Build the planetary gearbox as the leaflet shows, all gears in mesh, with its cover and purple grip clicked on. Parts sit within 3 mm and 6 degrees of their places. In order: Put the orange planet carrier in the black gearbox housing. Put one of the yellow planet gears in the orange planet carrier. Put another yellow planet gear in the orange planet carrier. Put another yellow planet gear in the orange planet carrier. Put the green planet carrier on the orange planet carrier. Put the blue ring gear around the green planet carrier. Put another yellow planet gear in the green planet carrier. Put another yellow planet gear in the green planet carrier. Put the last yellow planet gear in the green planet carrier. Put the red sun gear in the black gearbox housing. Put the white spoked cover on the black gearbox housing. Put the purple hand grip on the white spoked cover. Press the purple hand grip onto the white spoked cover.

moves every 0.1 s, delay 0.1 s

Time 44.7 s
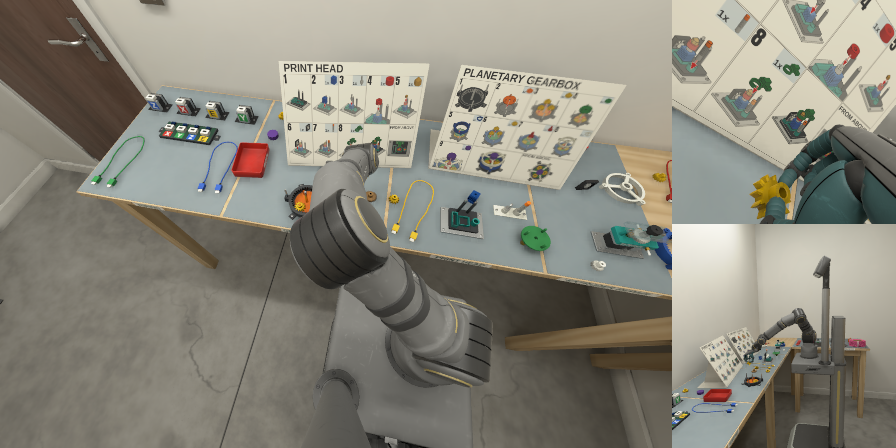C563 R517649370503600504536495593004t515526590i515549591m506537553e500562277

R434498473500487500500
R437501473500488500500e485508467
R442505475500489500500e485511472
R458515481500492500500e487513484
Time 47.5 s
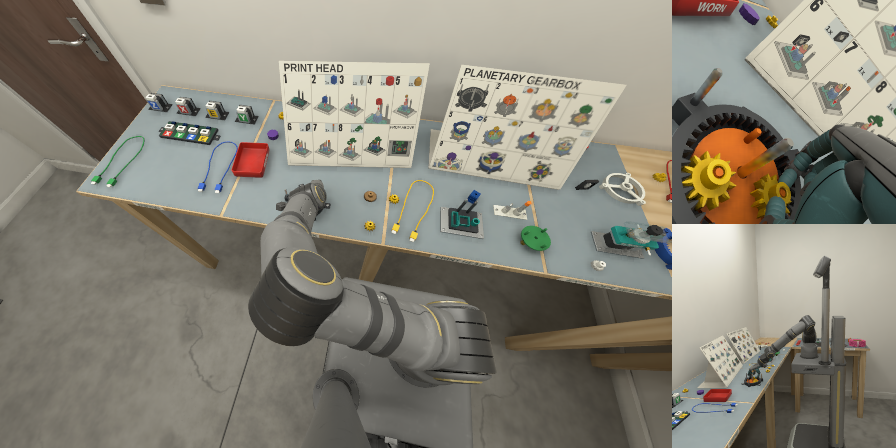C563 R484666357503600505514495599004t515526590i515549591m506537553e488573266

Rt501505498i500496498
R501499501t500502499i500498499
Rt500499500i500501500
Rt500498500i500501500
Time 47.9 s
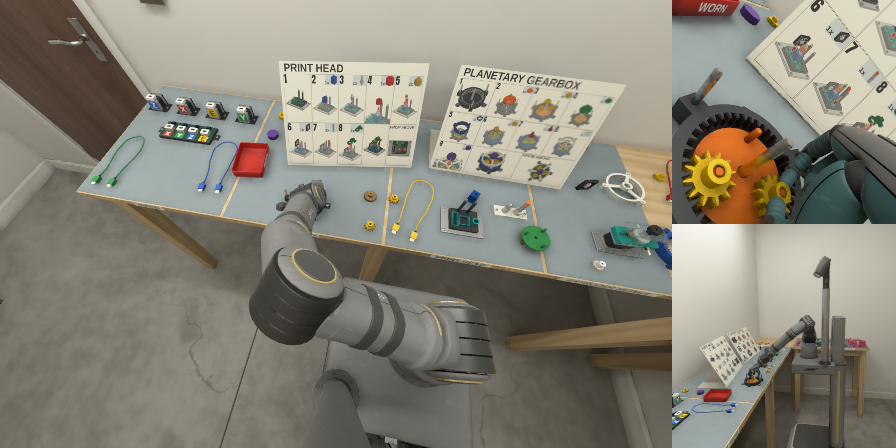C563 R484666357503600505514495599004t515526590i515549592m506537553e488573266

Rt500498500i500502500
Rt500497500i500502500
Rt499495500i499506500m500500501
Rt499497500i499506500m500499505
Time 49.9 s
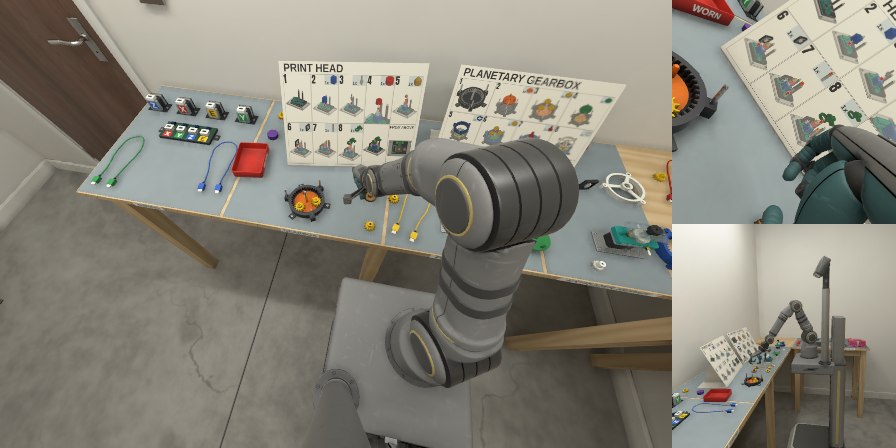C563 R517652359501600505475495597015t514520590i514559592m506536562e535547282

R537502502499488501500
R538502503500488501500
R541503503500486501500
R547505504500484501500
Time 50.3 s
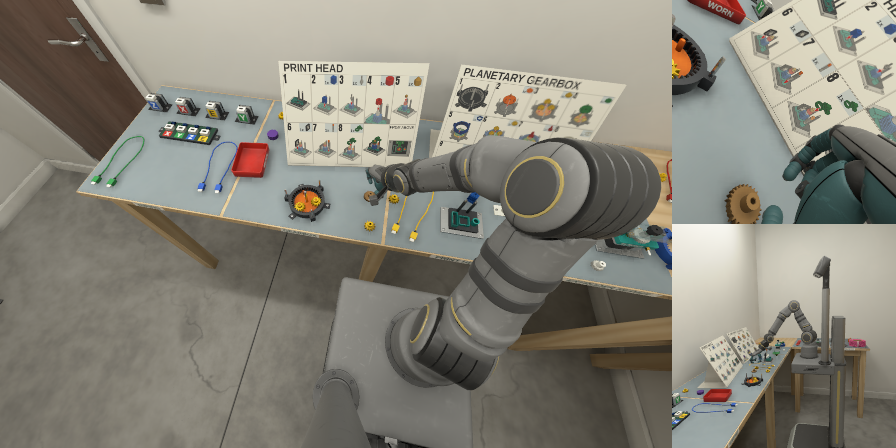C563 R528653359500600504462496592015t514520590i514559592m506536562e554548284

R550507505500483501500
R545510506501486502500
R533512504501490501500
R518511502
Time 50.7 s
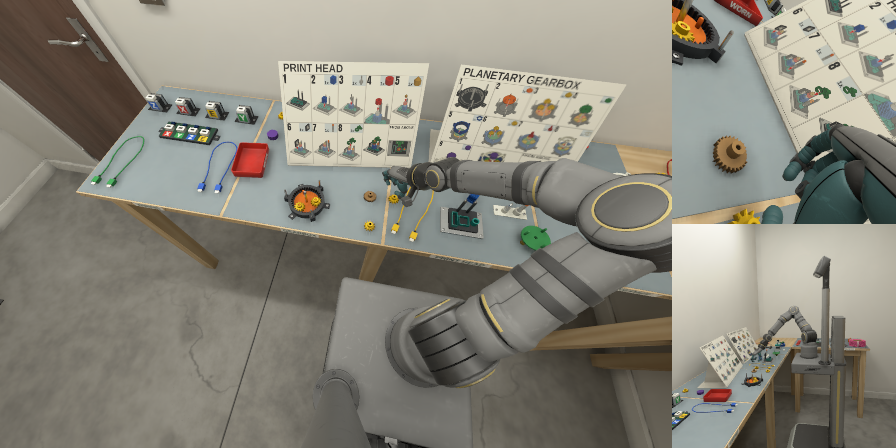C563 R542656361498600504447495584015t514520590i514559592m506536562e582560282

R508507501
hold
hold
hold
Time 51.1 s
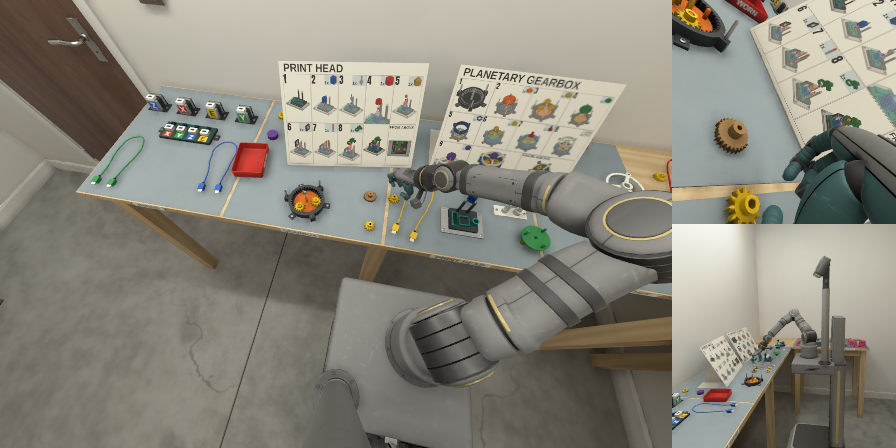C563 R545658361498600504444495583015t514520590i514559592m506536562e589567281

hold
hold
hold
R499500500
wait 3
R500509500500500501500
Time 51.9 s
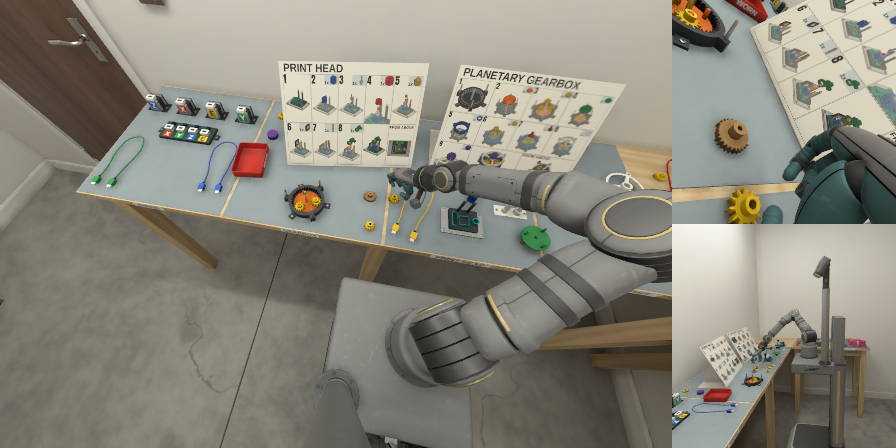C563 R545658361497600504444495583015t514520590i514559592m506536562e589566281

R499519500
R499527500
R499528501
R500520501
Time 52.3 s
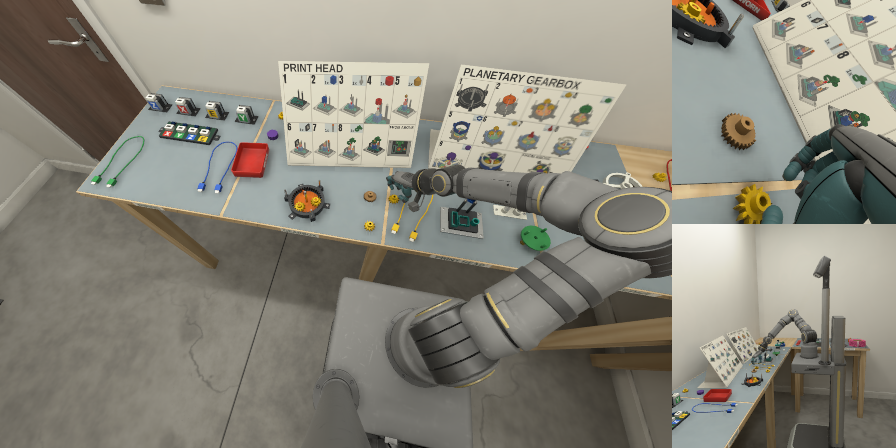C563 R544663361496600504444495583015t514520590i514559592m506536562e589568284

R500511500
R500504500
hold
hold
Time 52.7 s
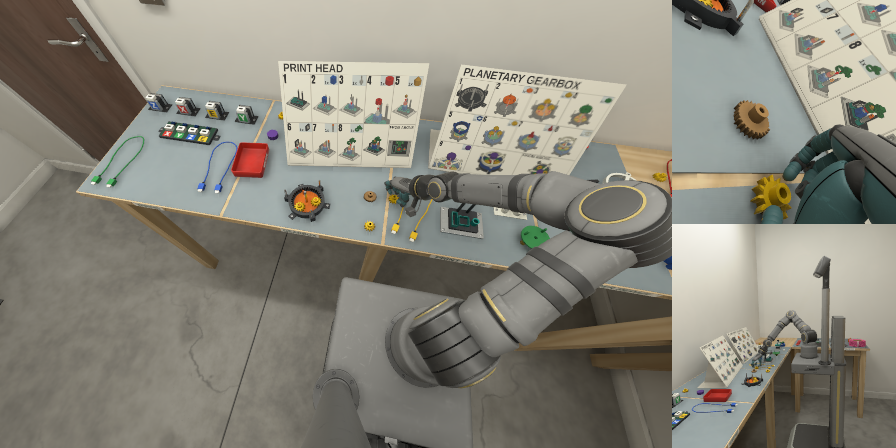C563 R544668361497600504444495583015t514520590i514559592m506536562e588570287

hold
Rt500505501i500495500
hold
Ri500495500
Rt501502500i501495500
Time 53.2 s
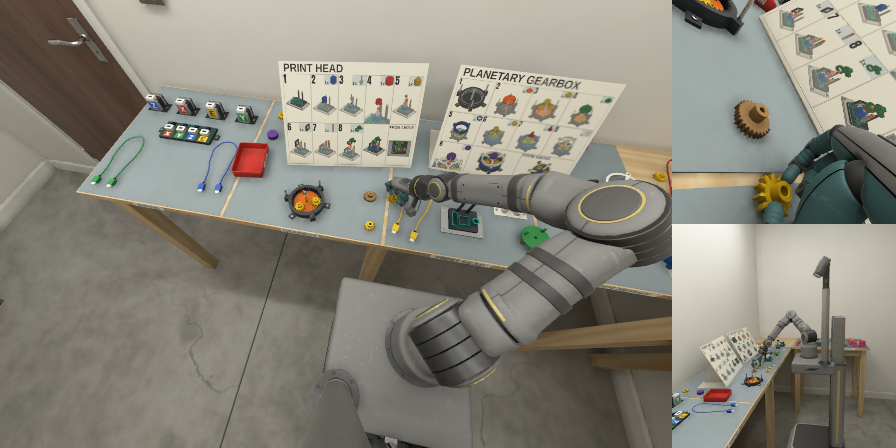C563 R544668361497600504444495583009t514524591i514555592m506536562e588570287

Ri501495500
Rt501502500i501495500
Rt500503500
Rt500499499i500499499
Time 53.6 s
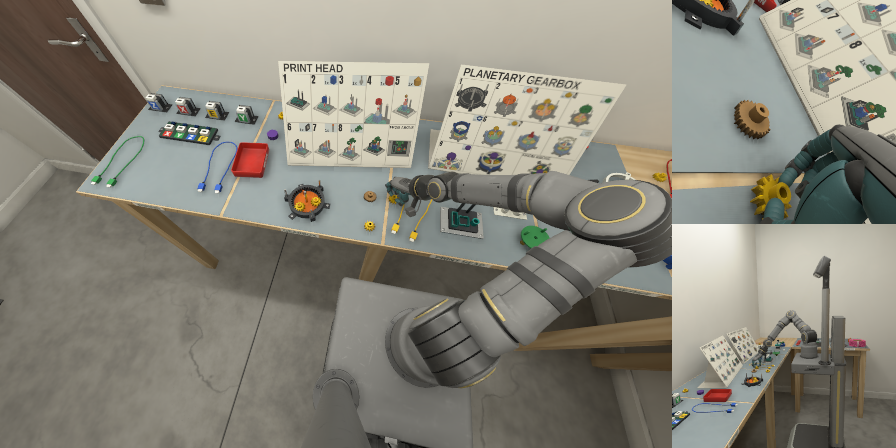C563 R544668361497600504444495583005t515525591i515550592m506536562e588570287

Rt500501499i500497498m500500499
Rt500504498i501495497m500500497
Rt501506498i501495497
Rt501506498i501494498m500500497
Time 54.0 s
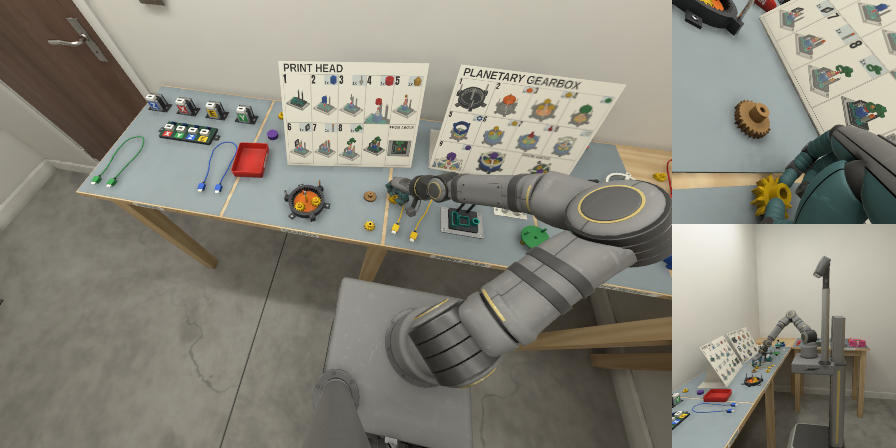C563 R544668361497600504444495583004t515526590i516549591m506536560e588570287

Rm500500497
Rt501506498
Rm500500497
Rt500504498i500496498
R500498500t500502499i500498499m500500498
